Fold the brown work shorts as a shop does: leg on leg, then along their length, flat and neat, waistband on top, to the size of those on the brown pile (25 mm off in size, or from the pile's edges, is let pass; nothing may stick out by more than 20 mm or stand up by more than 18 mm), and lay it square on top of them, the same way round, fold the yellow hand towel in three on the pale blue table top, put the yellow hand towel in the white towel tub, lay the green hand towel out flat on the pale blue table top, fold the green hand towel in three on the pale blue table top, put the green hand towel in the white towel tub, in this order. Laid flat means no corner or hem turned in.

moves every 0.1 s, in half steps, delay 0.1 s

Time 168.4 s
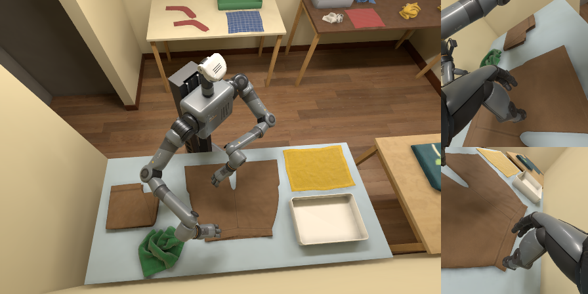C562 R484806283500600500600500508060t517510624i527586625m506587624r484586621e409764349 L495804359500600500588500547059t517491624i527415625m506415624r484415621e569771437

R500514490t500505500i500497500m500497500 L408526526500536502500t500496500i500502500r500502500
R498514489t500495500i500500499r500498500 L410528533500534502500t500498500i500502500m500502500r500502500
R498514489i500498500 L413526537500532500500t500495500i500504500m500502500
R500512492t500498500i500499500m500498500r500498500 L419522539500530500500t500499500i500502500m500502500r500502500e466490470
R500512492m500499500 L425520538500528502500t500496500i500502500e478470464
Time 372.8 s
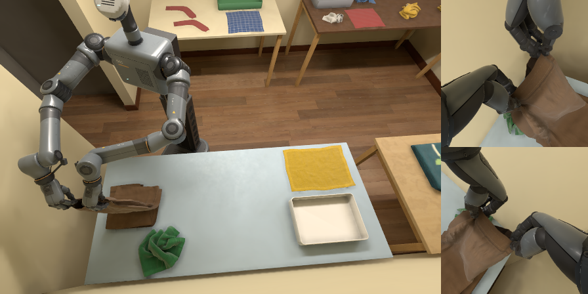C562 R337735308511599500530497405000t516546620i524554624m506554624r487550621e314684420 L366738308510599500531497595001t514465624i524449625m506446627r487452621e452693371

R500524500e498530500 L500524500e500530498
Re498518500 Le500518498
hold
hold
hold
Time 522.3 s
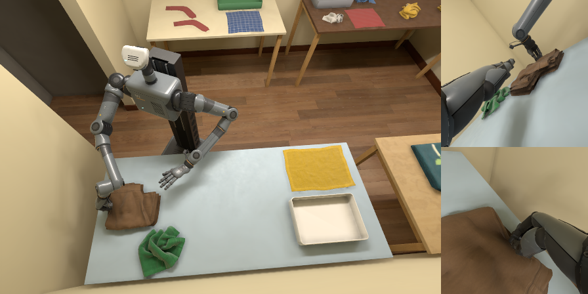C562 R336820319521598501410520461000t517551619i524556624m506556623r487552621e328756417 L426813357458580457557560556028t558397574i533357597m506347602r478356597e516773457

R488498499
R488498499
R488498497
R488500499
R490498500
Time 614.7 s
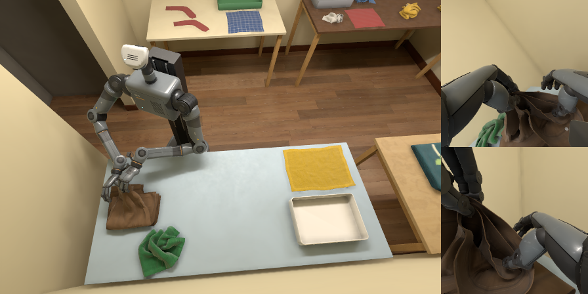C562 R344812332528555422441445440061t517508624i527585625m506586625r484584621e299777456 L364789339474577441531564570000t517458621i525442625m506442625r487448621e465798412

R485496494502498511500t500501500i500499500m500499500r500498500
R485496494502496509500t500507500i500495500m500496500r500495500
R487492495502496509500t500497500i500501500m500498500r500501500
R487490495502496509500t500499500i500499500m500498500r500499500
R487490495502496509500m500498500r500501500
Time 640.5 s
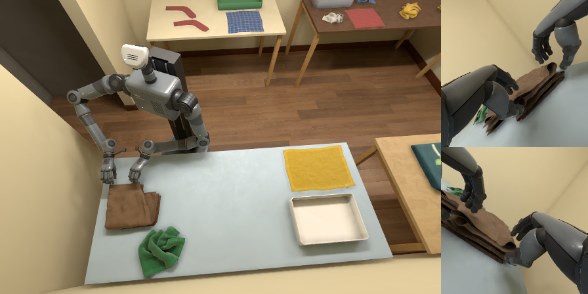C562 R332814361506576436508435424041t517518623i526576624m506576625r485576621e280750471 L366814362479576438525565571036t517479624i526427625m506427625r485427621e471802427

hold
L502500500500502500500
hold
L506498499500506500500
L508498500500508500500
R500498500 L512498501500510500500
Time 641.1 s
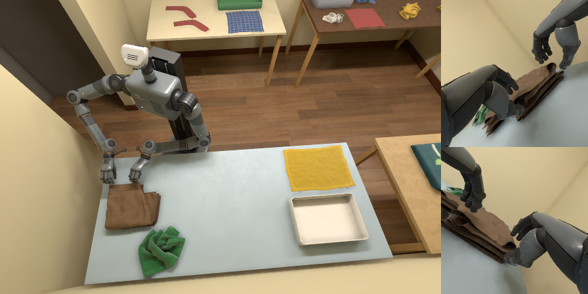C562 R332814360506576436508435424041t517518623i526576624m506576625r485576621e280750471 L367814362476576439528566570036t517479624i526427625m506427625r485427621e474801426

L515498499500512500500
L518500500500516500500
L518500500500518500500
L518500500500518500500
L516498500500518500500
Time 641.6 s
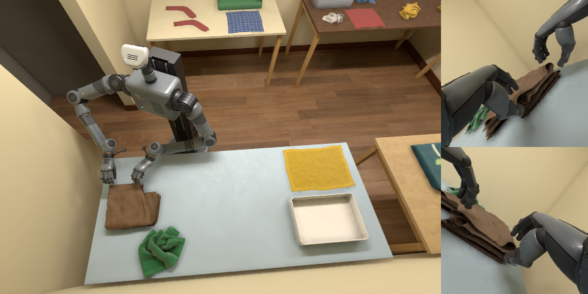C562 R332814360506576436508435424041t517518623i526576624m506576625r485576621e280750471 L371813363467575443538566565036t517479624i526427625m506427625r485427621e484796424

L515500499500518500500
L515500499500518500500t500501500i500499500m500499500
L513502495500518500500
L514502493500518502500r500499500
L513502489500516502500
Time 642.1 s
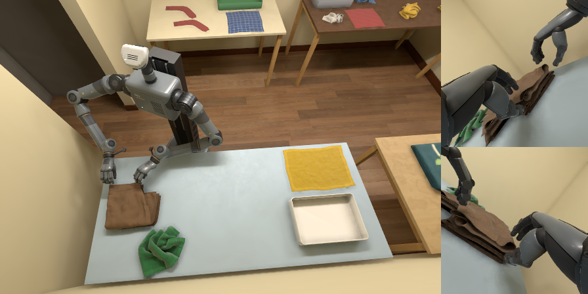C562 R332814360506576436508435424041t517518623i526576624m506576625r485576621e280750471 L375813362458575449548566557037t517480624i526426625m506426625r485426621e494790421

L513502487500516500500
L510504482500518500500
L512506476500518502500t500501500e518478484
L512506474500518502500e514486491
L512506474500518500500e506496501
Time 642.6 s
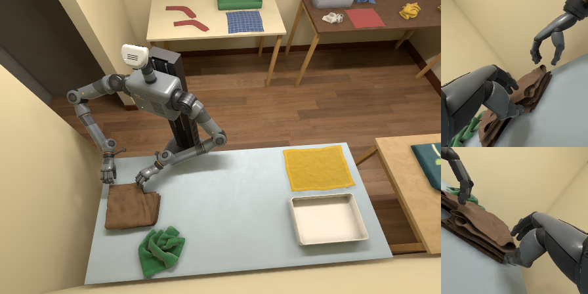C562 R332814360506576436508435424041t517518623i526576624m506576625r485576621e280750471 L377815357449574456557567548038t517481624i526426625m506426625r485426621e499784418

R500500500 L510504476500516500500
L507506477502514500500i500499500m500499500r500499500
L505506481502512500500
L506506485500508500500
L504504491500506500500
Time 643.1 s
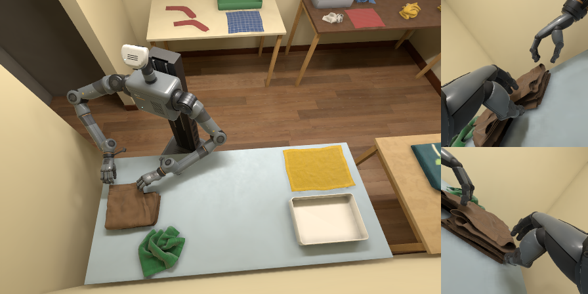C562 R332814360506576436508435424041t517518623i526576624m506576625r485576621e280750471 L379816351445575463562567541039t517481624i526425625m506425625r485425621e496789423

L501502494
hold
L500500498
hold
hold
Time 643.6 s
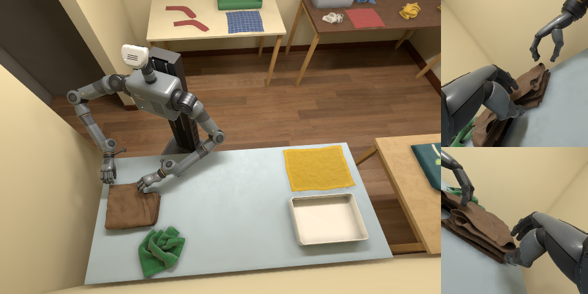C562 R332814360506576436508435424041t517518623i526576624m506576625r485576621e280750471 L380817350444575464563566540039t517481624i526425625m506425625r485425621e495791425

L498498500t500501500
L494500499
L490500498
L486500497
L484500496
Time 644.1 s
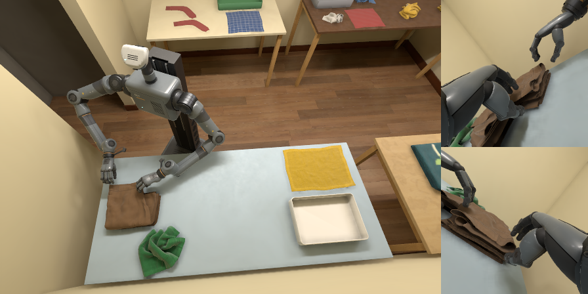C562 R332814360506576436508435424041t517518623i526576624m506576625r485576621e280750471 L378816350444575464563567540040t517482624i526425625m506425625r485425621e494790422

L482500496500502502500t500499500
L481502495
L481500494t500498500i500501500m500501500r500501500
L481498494
L483498492r500503500
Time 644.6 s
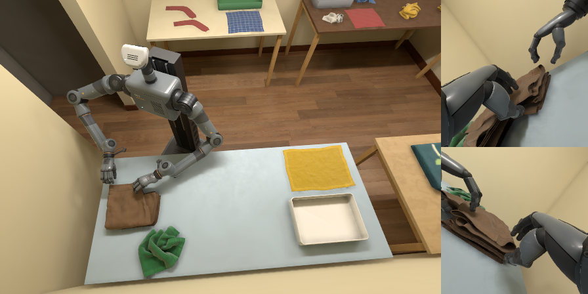C562 R332814360506576436508435424041t517518623i526576624m506576625r485576621e280750471 L372816349443574464563567540038t517481624i526426625m506426625r485425621e491791418

L487492493t500498500i500501500m500501500r500501500
L491490496e506476464
L492492498e507478471
L497494497e504488482
Le502496492
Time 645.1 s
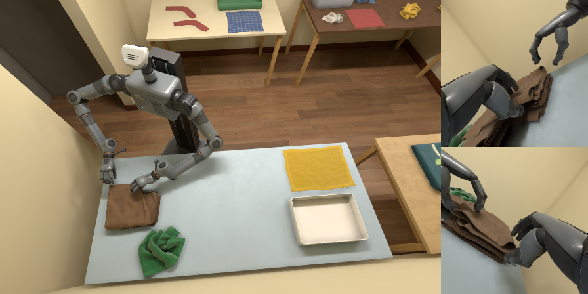C562 R332814360506576436508435424041t517518623i526576624m506576625r485576621e280750471 L370815347443574464563567540037t517480624i526427625m506427625r485427621e492786411

Le500498498
Lt501498500e500500502
Lt501498499e500502502
Le500502502
Le500502500
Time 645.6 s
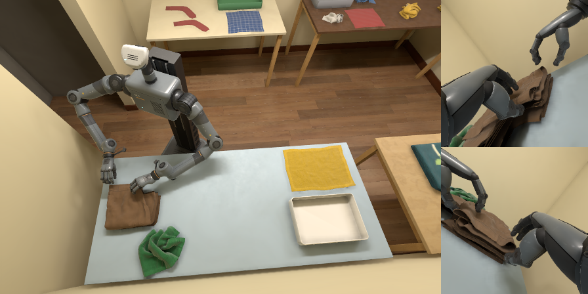C562 R332814360506576436508435424041t517518623i526576624m506576625r485576621e280750471 L370815348443574465563567540036t517479623i526427625m506427625r485427621e492786411

Lt500499500e500500500
Lt500498500i500503500m500503500r500503500
L502500500m500502499r501507500
Lt500494499i500504499m500503499
L501502502t499497501i500503500m500503500r500502500
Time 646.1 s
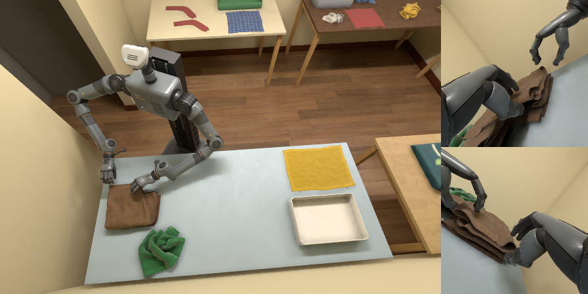C562 R332814360506576436508435424041t517518623i526576624m506576625r485576621e280750471 L370815348443574465563567540031t517477623i526430625m506429624r486432621e492786411

L501504502t500499500i500502500m500501500r500503500
Lm500501500r500501500
L502502500t500495500i500504500m500505500r500503500
L503502503t500496500
L503504503t500495500i500505500m500505500r500504500
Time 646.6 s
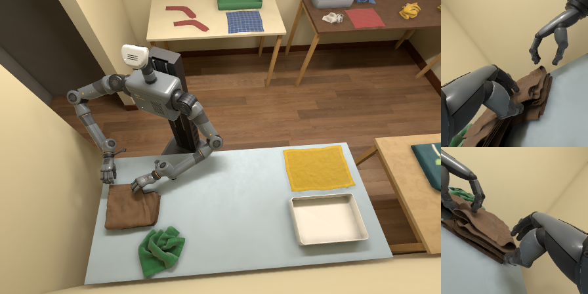C562 R332814360506576436508435424041t517518623i526576624m506576625r485576621e280750471 L371816348443574465563567540023t517474624i525434625m506435625r486435621e492788414

Lt500495500i500504500m500504500
L501502502i500505500m500505500r500504500
L501502502t500495500i500505500m500505500r500506500
L501504502t500495500i499505500m500505500
Lt500495500i499506500m500505500r501506500
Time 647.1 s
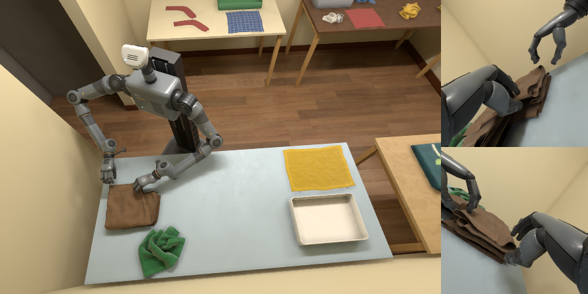C562 R332814360506576436508435424041t517518623i526576624m506576625r485576621e280750471 L372816349443574464563567540010t517468624i525441625m506442625r486442621e491790417

L500500500t500494500i499506500m500505500r501506500
Lt500494500i499506500m500505500r501506500
Lt500493500i499507499m500505500r501506499
Lt500493500m500506500r500505499
Lt501491499i500505498
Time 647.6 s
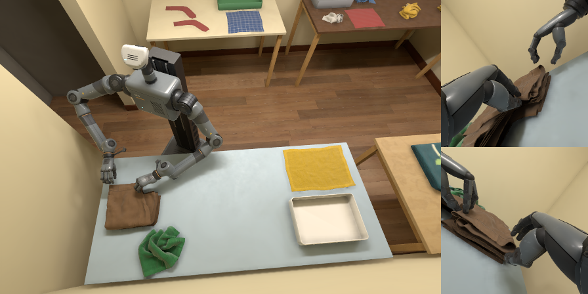C562 R332814360506576436508435424041t517518623i526576624m506576625r485576621e280750471 L372816349443574464563567540000t516464625i524448625m506449625r487451621e491790417

Lt501491498i500506498m500502499r500501500
Lt502486496i499509497m500504498
Lt502483494i499511496m500505497
hold
hold
L496492499
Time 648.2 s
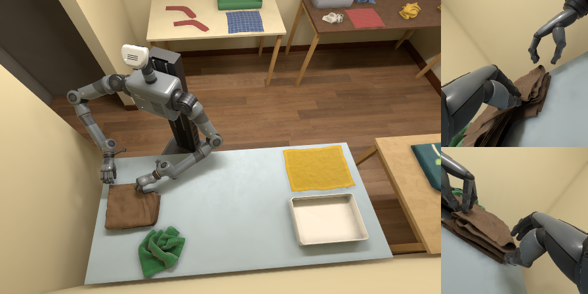C562 R332814360506576436508435424041t517518623i526576624m506576625r485576621e280750471 L372816349443574464563567540000t516463625i524449625m506450625r487452621e491790417

L496484499
L497476495498498500500
L495472495
L495470495
L495470495
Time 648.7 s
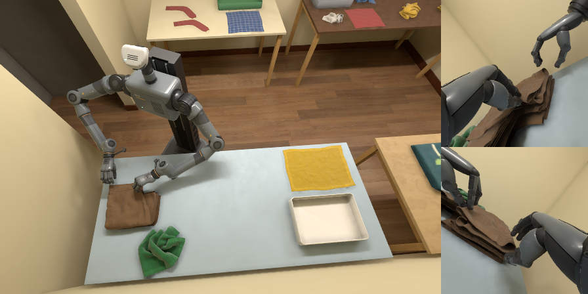C562 R332814360506576436508435424041t517518623i526576624m506576625r485576621e280750471 L371811348443574464562567540000t516463625i524449625m506450625r487452621e495778404

L495476497
L497482497
hold
hold
hold
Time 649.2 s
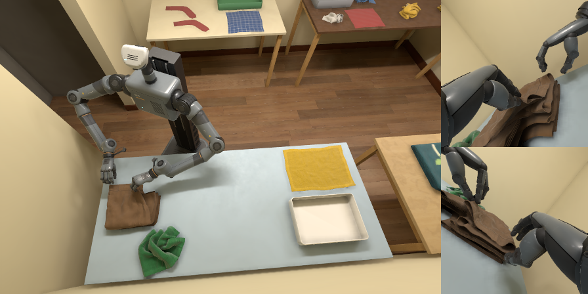C562 R332814360506576436508435424041t517518623i526576624m506576625r485576621e280750471 L370806347444574464563567540000t516463625i524449625m506450625r487452621e496774400

L499494498500498498500
L495488495500496498500
L493478488503494497500
L491472484505494495500
L490468479504492493500
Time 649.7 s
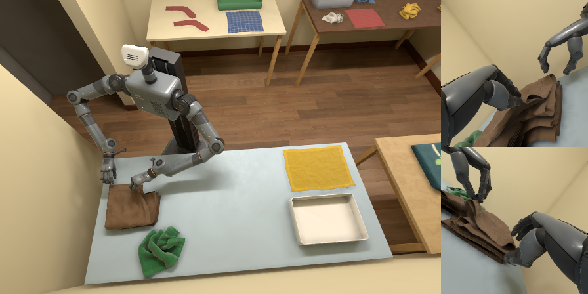C562 R332814360506576436508435424041t517518623i526576624m506576625r485576621e280750471 L369803345446576463563565543000t516463625i524449625m506450625r487452621e495766393

L487468476504490493500
L485470474506490493500
L484472474508492492500
L482472471508492492500e472450461
L480474471506492491500
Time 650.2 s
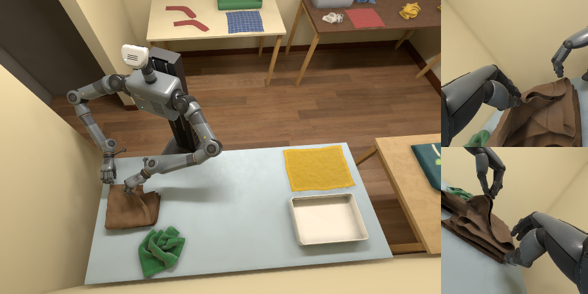C562 R332814360506576436508435424041t517518623i526576624m506576625r485576621e280750471 L365796339455582464563558552000t516463625i524449625m506450625r487452621e489754382

L480478471506492491500
L482482473506492491500
L486486480503494495500
L491492488503496497500
L495496495
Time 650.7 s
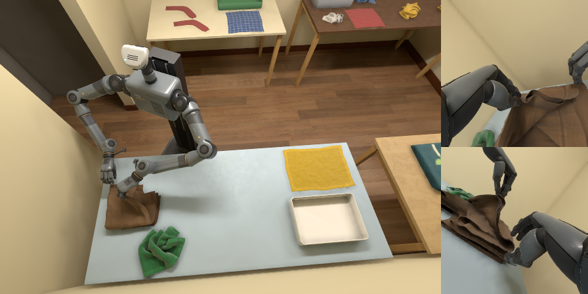C562 R332814360506576436508435424041t517518623i526576624m506576625r485576621e280750471 L361791332463586466564550559000t516463625i524449625m506450625r487452621e482747377

hold
hold
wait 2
L500500498
L499500498
L495498495502500499500
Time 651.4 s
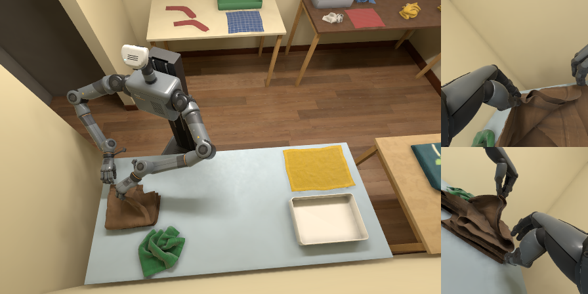C562 R332814360506576436508435424041t517518623i526576624m506576625r485576621e280750471 L360791331464587466564550559000t516463625i524449625m506450625r487452621e482747377

L494498492503498495500
L492498490506498493500
L491500488508500494500
L489500485508500494500
L488502483508498492500
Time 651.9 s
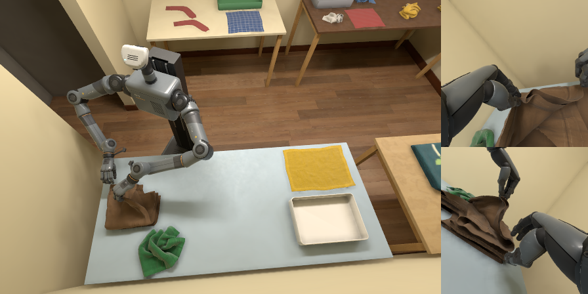C562 R332814360506576436508435424041t517518623i526576624m506576625r485576621e280750471 L358791328469590471566543562000t516463625i524449625m506450625r487452621e477743374

L486502482509498490500
L486502480509498490500
L486504482511498490500
L486504482511498490500e466472488
L486504482509498490500e465474490
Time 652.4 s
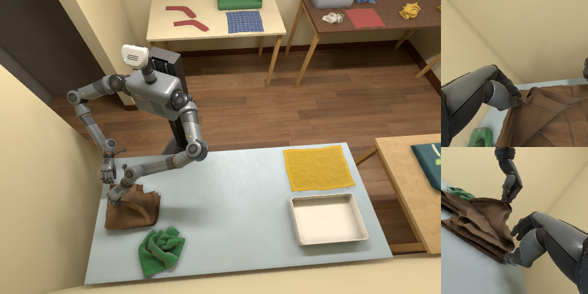C562 R332814360506576436508435424041t517518623i526576624m506576625r485576621e280750471 L355793324478595479568530567000t516463625i524449625m506450625r487452621e469737370

L484504482509498490500e465476492
L484506482509498490500e461480491
L486508482509498490500e464484494
L485510484510498492500e463486493
L483512484510498492500
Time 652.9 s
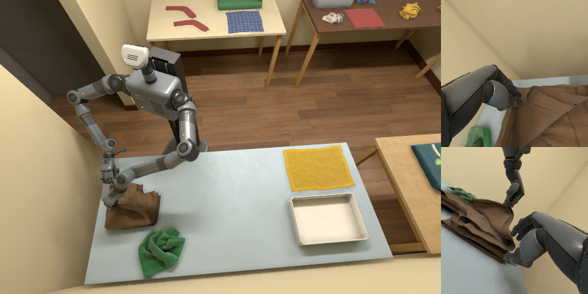C562 R332814360506576436508435424041t517518623i526576624m506576625r485576621e280750471 L351795319487598488569518570000t516463625i524449625m506450625r487452621e459732368

L484516482509498490500
L484518482509498490500
L485522484510498492500
L485524484508498492500
L487524485508498492500
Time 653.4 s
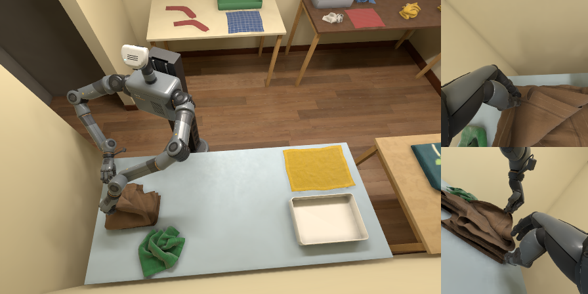C562 R332814360506576436508435424041t517518623i526576624m506576625r485576621e280750471 L347801315496600497569505572000t515463625i524449625m506450625r487452621e447731368

L489522487508498494500
L492516490505498495500
L493512494503500495500
L495508497
L497504495500500498500
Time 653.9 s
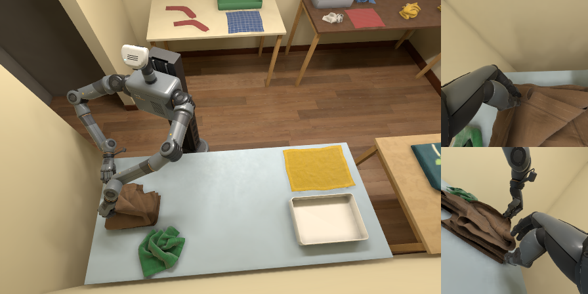C562 R332814360506576436508435424041t517518623i526576624m506576625r485576621e280750471 L344806312502600502569498573000t515463625i524449625m506450625r487452621e439733369

L500502498
hold
hold
L500500500
hold
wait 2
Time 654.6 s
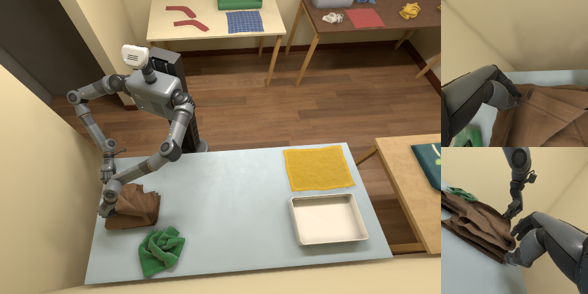C562 R332814360506576436508435424041t517518623i526576624m506576625r485576621e280750471 L344806312502600502569497573000t515463625i524449625m506450625r487452621e438734369

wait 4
L500502500
Lt502487496i499507497m500503498r500499500
L500504500t502496498i500496500m500496499r499493500
L500504500502498500500t501496499i500498500m500497500r500495500
Lt501503499i501492500m500492500r499492500
Lt501501499i500498499m500496500r500497500
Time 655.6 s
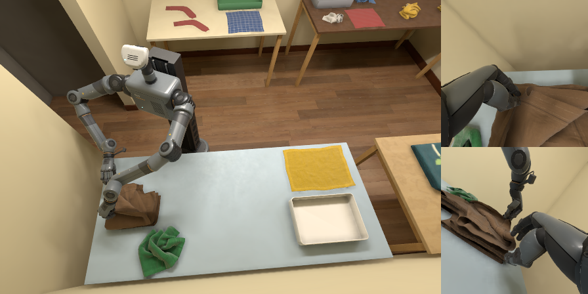C562 R332814360506576436508435424041t517518623i526576624m506576625r485576621e280750471 L344807312502600503568497573000t516461624i524445626m506447625r487447621e438734369

L502494500t501507499i501493498m500493499r499492500
L502486500t500502500i500499499m500499500r500497500
L502476500t500507500i501494500m500494500r499493500e504478499
L501470502t500504501i500497501
L503466505t500509500i501492500m500491500r499491500
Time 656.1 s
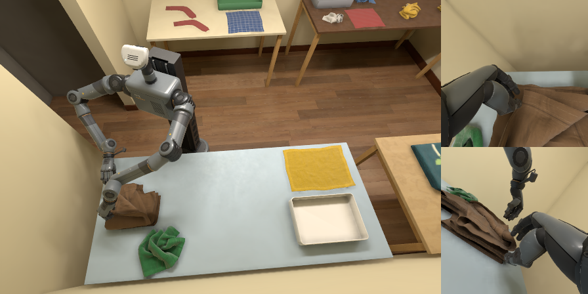C562 R332814360506576436508435424041t517518623i526576624m506576625r485576621e280750471 L345803312502600502568497573013t517468623i525438624m506439624r486438621e439731369

L504464507t500503500i500498500m500498500r500497500
L505470505t500506500i501494500m500494500r499494500
L503482505t500506500i501494500m500494500r499494500
L502492500t500506500
hold
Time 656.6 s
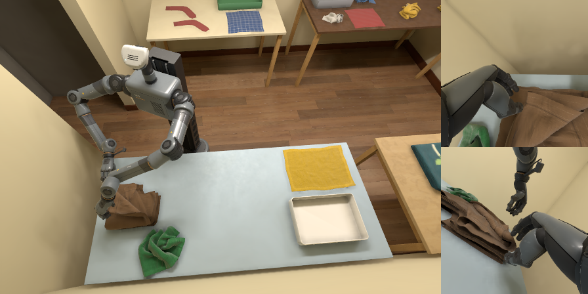C562 R332814360506576436508435424041t517518623i526576624m506576625r485576621e280750471 L345796313502600502568497573031t517477624i526429624m506429624r485429621e442727369

hold
hold
L503498505t500501500i500499500m500499500
L506498508500502498500t500502500i500498500m500498500r500498500
L512500511
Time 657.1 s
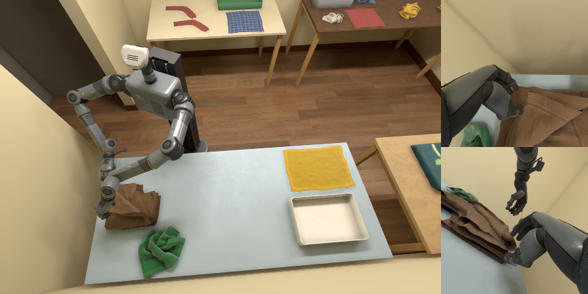C562 R332814360506576436508435424041t517518623i526576624m506576625r485576621e280750471 L346796314502600503569496573036t517480623i526427624m506427625r485427621e442727368

L519500515500502500500t500503500i500497500m500498500r500497500
L528500523500504500500m500498500
L534502529502506500500t500503500i500498500m500498500r500498500
L538502531500506500500t500503500i500497500m500497500r500497500
L540502532500506500500
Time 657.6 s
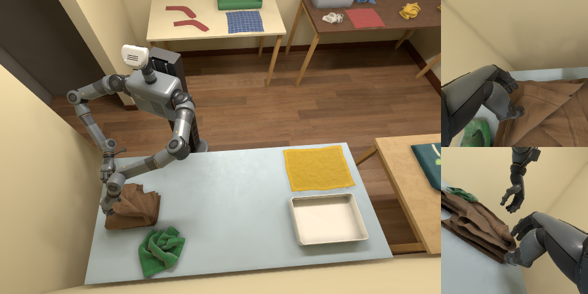C562 R332814360506576436508435424041t517518623i526576624m506576625r485576621e280750471 L354796320502600502571497570043t517483623i526423624m506423625r485423621e453725368

L540502532t500504500i500496500m500496500r500496500e546484505
L538502531502506499500t500502500i500498500m500498500r500498500
L538502529500506498500t500505500i500496500m500496500r500496500
L541504528500506498500t500502500i500498500m500498500r500498500
L541506528500506500500t500505500i500495500m500495500r500495500
